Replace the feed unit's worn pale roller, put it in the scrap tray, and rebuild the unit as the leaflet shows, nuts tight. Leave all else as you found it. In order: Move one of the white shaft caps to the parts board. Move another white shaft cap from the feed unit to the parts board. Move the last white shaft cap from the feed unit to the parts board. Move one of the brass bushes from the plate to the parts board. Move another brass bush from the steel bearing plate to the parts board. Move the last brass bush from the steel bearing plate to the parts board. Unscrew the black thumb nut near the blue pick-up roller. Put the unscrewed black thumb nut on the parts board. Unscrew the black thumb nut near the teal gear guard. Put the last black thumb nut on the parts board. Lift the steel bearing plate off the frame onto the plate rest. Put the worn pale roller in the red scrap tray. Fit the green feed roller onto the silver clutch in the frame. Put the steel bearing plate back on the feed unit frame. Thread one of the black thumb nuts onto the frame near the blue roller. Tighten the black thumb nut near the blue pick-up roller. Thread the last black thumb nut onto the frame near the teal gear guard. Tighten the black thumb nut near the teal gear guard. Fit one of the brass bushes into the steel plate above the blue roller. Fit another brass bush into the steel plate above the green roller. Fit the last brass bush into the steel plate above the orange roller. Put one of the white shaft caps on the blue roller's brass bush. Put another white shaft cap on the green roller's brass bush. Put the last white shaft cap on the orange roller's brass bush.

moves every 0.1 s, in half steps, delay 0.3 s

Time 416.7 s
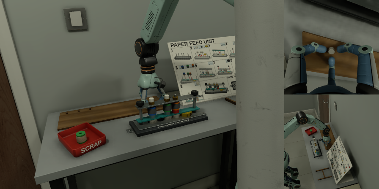C520 R502582454500600500400500493031t500477632i520511632m480512632e533460400

hold
Rt500506500i496498500m504498500
hold
R500502500t500505500m504498500
Rt500503500i496498500m504497500
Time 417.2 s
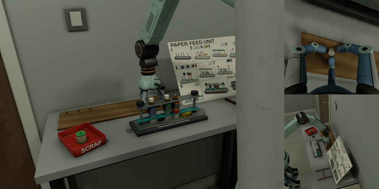C520 R502583454500600500400500493030t500477632i520511632m480512632e533460400

Rt500503500i496498500m504497500
Rt500503500i496498500m504497500
Rt500504500i496498500m504498500
Rt500499500i500500501m501500500
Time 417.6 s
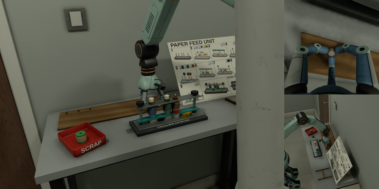C520 R502584454500600500400500493019t500483633i516509632m485509633e533461400

Rt500502498i496498497m504498497
Rt500505496i492496494m508495494
R500498500t500508495i489494492m511494492
R500484500t500507496i491495493m510495493
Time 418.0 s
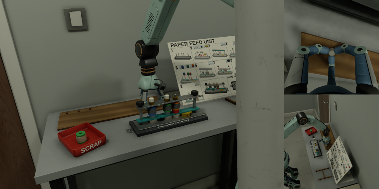C520 R502584454500600500400500493015t500485633i514508633m487507633e533461400

R500466500t500506496
R501448496
R507434490
R519430477
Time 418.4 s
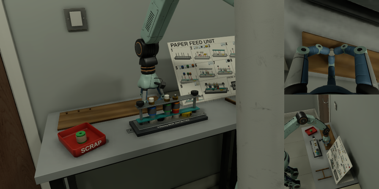C520 R502581454500600500400500493011t500486632i512507631m488506632e533460400

R531432461
R540440445
R546450436
R550454434
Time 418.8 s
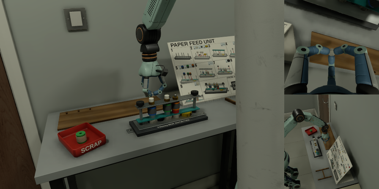C520 R505567450500600500400500493011t500486631i512507631m488506632e537450394

R550454434
R544460440
R539470449
R530496459
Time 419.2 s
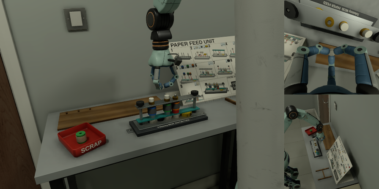C520 R516556437499600501400499493011t500486631i512507631m488506632e545436382

R523522469
R513534483
R505532494
R500518500
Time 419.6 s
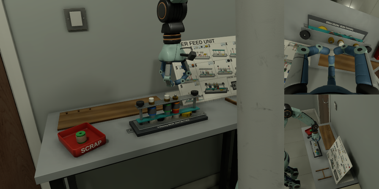C520 R524553426499600500400499493011t500486631i512507631m488506632e551428373

R500506500
hold
hold
hold
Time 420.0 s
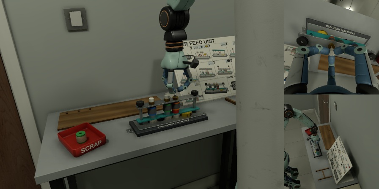C520 R525558425500600500400500493011t500486631i512507631m488506632e550429375

R501504501
R500506503
R500506503i491494494
R500504500
R500504500
R500504500
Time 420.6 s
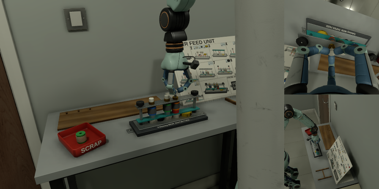C520 R525559425500600500400500493011t500486631i512507631m488506632e550430375

R500504500
hold
R500504500
R500504500
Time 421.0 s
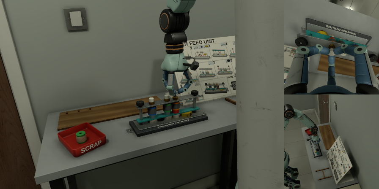C520 R525560425500600500400500493011t500486631i513507631m488506632e549430376

R500506500
R500508500
R500508500
hold
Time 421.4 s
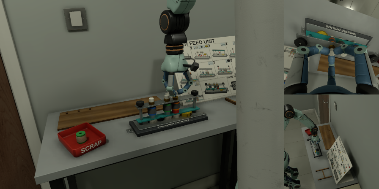C520 R525560425500600500400500493011t500486631i513507631m488506632e549430377

R500502500
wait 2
R500504500t500507496i488493492m511494492
R500508500t500508495i488492490m512494491
R500510500
R500510500i488492491m512494492
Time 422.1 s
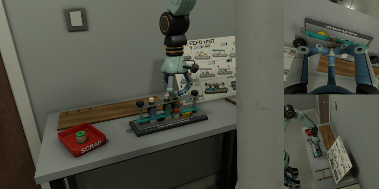C520 R525562425500600500400500493011t500486631i513507631m489506631e549431377

R500510500
hold
R500512500
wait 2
R500506500500498500500t500506497i490494494m509496495
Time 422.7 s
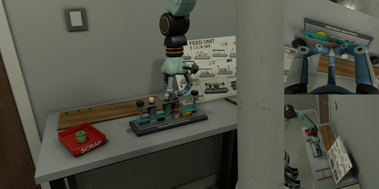C520 R525562425500600500400500493012t500486631i513507630m489506631e548431378

R500500500500496500500t500502499i496498498m503498498
R500500500500496500500t500499500i501500500m499500500
R500500500500496500500t500497500i503501500m497502500
R500500500500494500500t500495500i504502500m496503500
R501496501t500483501i516509502m484510501
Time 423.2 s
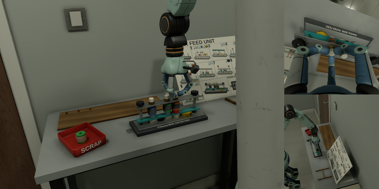C520 R525562425500600500400500491013t500485631i513507631m488506631e549431377

R500482500500500500500t500481508i524514515m475515515
R500466500500504500500t500477515i520513515m479513515
R500450500500508500500i513508511m487508511
R500436500500512500500
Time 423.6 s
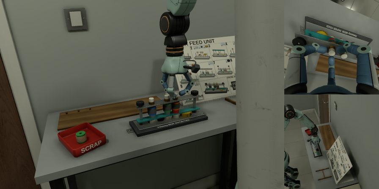C520 R525561425500600500401500488034t500474632i522512633m479512632e549431377

R500432494500512500500i501501501
R499432486499512499500
R500430470499514499500t500499499
R501430455500516500500t500499500
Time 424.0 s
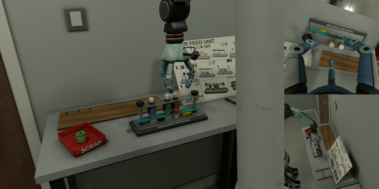C520 R525549425500600500400500495074t500456647i540522647m461523646e552426371

R501432441500516500500
R500436435499516499500
R500440435497516500500
R499448442499514501500
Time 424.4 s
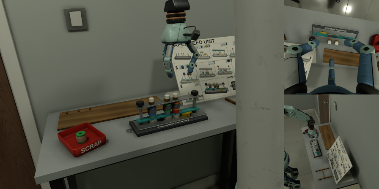C520 R525534417500600501400500506074t500455647i539523647m461523647e557420358

R500460456497510500500
R500472470499506499500
R499488486499504499500
hold
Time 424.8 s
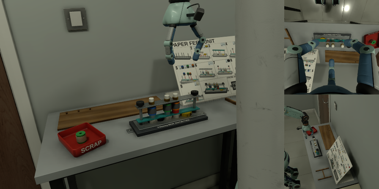C520 R526521404499600501401499517075t500454647i539523647m461523647e565415342

hold
hold
R500500500
hold
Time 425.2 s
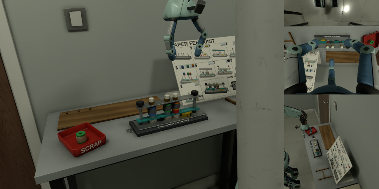C520 R526519401500600500402500519075t500454647i539523647m461523647e568414338

hold
hold
hold
hold
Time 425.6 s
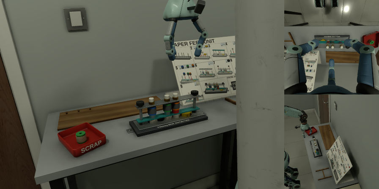C520 R526519401500600500402500519075t500454647i539523647m461523647e567414338

hold
hold
hold
hold
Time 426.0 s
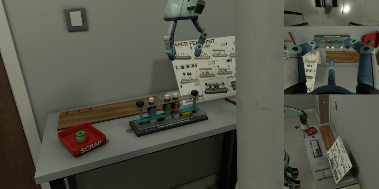C520 R526519401500600500402500519075t500454647i539523647m461523647e567414338

done
